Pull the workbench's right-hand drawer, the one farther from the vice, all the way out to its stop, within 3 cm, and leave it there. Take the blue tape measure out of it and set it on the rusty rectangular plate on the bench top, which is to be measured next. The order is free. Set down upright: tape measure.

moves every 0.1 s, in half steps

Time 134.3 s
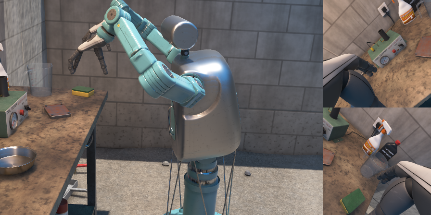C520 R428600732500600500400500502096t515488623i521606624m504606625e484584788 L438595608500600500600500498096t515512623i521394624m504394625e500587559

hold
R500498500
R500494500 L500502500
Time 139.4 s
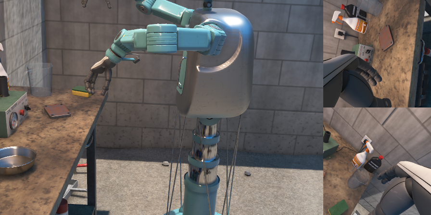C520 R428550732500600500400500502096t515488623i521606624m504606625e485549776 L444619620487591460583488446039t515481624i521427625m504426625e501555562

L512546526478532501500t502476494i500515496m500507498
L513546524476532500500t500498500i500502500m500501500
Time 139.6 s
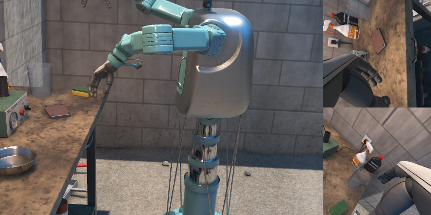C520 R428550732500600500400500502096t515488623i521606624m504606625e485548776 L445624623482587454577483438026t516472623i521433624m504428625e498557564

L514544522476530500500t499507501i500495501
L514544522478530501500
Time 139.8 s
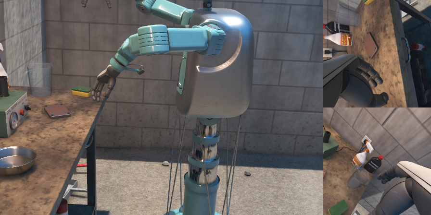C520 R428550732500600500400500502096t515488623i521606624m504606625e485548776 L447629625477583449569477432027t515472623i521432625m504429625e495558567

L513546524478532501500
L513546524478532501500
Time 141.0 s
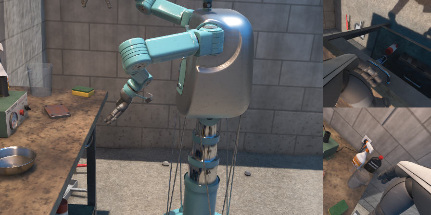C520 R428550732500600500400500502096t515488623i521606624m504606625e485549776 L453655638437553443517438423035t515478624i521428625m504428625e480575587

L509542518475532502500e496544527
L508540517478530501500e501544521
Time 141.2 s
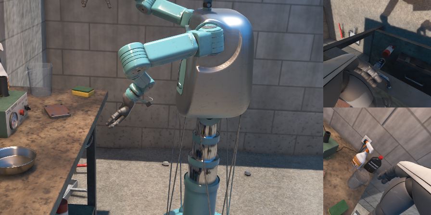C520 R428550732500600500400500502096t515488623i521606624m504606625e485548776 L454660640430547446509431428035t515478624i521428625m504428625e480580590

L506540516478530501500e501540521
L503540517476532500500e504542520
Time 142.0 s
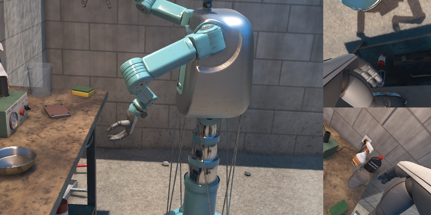C520 R428550732500600500400500502096t515488623i521606624m504606625e485548776 L453675648410532469483411458035t515478624i521428625m504428625e481595598

L490536513476532500500e508528515
L488534512478530501500e509526513
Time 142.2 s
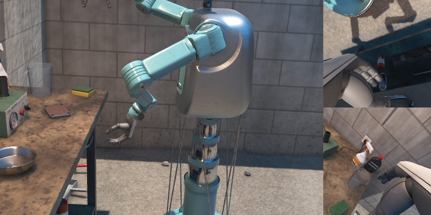C520 R428550732500600500400500502096t515488623i521606624m504606625e485548776 L452679649407529477479408468035t515478624i521428625m504428625e482598600

L484530515478530501500e510526511
L482528511478530501500e507518514
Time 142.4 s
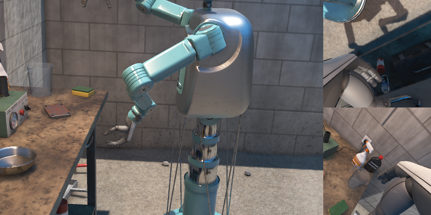C520 R428550732500600500400500502096t515488623i521606624m504606625e485548776 L450682651405527485476405478035t515478624i521428625m504428625e483600601

L481528509478530501500e505516513
L474524508479528501500e504514511
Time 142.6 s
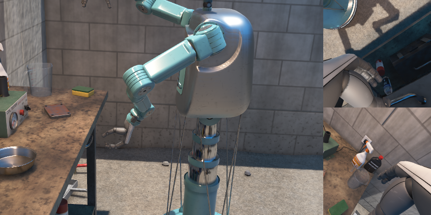C520 R428550732500600500400500502096t515488623i521606624m504606625e485548776 L448685652404526493475404489035t515478624i521428625m504428625e484602603

L468520507480526500500e506514505
L451510506e505510503
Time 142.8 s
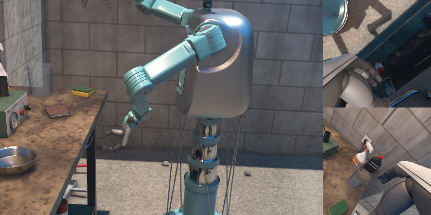C520 R428550732500600500400500502096t515488623i521606624m504606625e485549776 L445687653403526500474403498035t515478624i521428625m504428625e484603604

L439504503496506500500
L442502502
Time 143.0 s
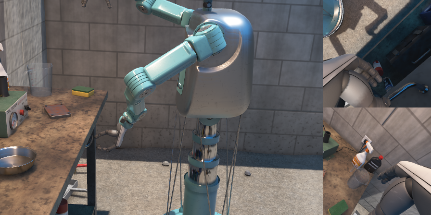C520 R428550732500600500400500502096t515488623i521606624m504606625e485548776 L439688654403526502474403501035t515478624i521428625m504428625e484604604

L448498502
L460498501
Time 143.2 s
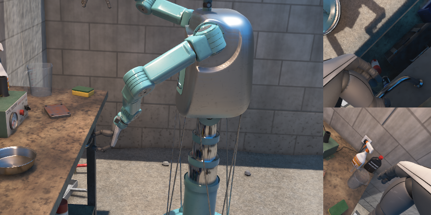C520 R428550732500600500400500502096t515488623i521606624m504606625e485548776 L433688654403526502474403501035t515478624i521428625m504428625e484603606

L469498501
L482500501
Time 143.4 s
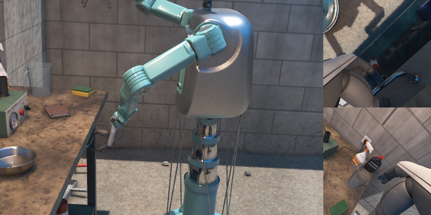C520 R428550732500600500400500502096t515488623i521606624m504606625e485548776 L430688654403526502474403501035t515478624i521428625m504428625e483603607

hold
hold
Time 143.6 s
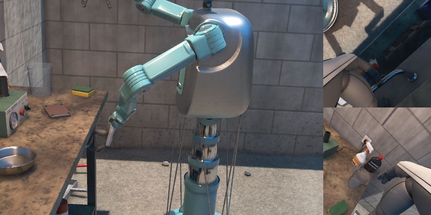C520 R428550732500600500400500502096t515488623i521606624m504606625e485548776 L429688654403526502474403501035t515478624i521428625m504428625e483603607

Lt500498500i500502500m500502500
Lt500496500i500504500m500505500
hold
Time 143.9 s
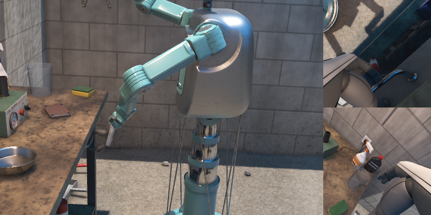C520 R428550732500600500400500502096t515488623i521606624m504606625e485548776 L429688654403526502474403501032t515477624i521430625m504430625e483603607

Lt500496500i500504500m500505500
Li500504500m500505500
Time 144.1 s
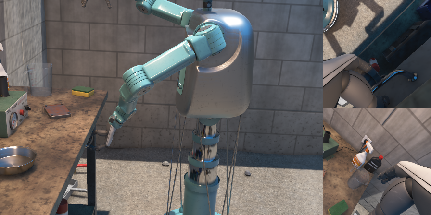C520 R428550732500600500400500502096t515488623i521606624m504606625e485548776 L429688654403526502474403501027t515474624i521432625m504433625e483603607

Lt500497500m500505500
Lt500497500i500504500m500505500
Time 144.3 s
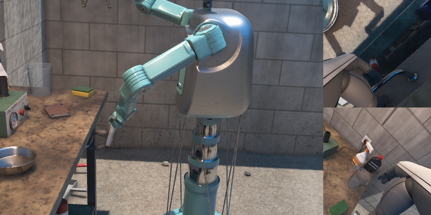C520 R428550732500600500400500502096t515488623i521606624m504606625e485548776 L429688654403526502474403501022t515473624i521435625m504436625e483603607

Lt500497500i500504500m500505500
Lt500497500i500504500m500505500
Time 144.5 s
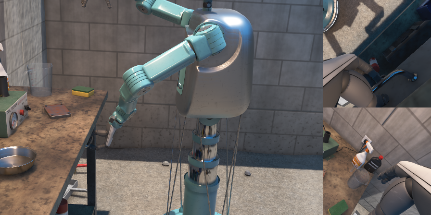C520 R428550732500600500400500502096t515488623i521606624m504606625e485548776 L429688654403526502474403501018t515471624i521437625m504439625e483603607

Lt500497500i500504500m500505500
Lt500496500i500504500m500505500
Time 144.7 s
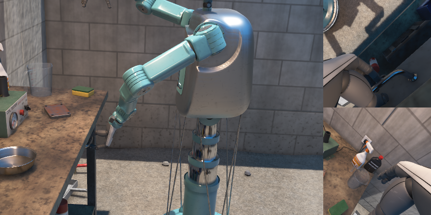C520 R428550732500600500400500502096t515488623i521606624m504606625e485548776 L429688654403526502474403501014t515470624i521439625m504442625e483603607

Lt500496500i500504500m500505500
Lt500496500i500504500m500505500
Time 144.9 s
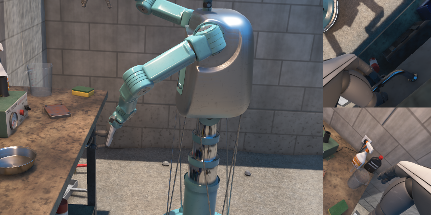C520 R428550732500600500400500502096t515488623i521606624m504606625e485548776 L429688654403526502474403501008t515467624i521442625m504445625e483603607

Lt500496500i500504500m500504500
Lt500496500i500504500
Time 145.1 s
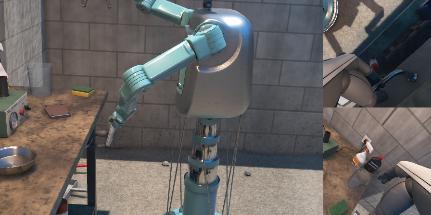C520 R428550732500600500400500502096t515488623i521606624m504606625e485548776 L429688654403526502474403501004t515465624i521444625m504448625e483603607

Lt500496500i500505500
Lt500496500i500504500
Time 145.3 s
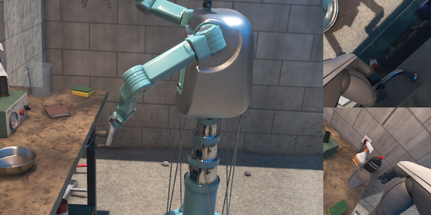C520 R428550732500600500400500502096t515488623i521606624m504606625e485548776 L429688654403526502474403501000t515462624i521447625m504449625e483603607

Lt500496500i500503500
Lt500496500
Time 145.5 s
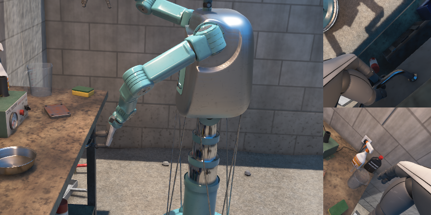C520 R428550732500600500400500502096t515488623i521606624m504606625e485548776 L429688654403526502474403501000t515461624i521448626m504449625e483603607

Lt500497499i500503499m500502499
Lt502483493i499513494m500506497
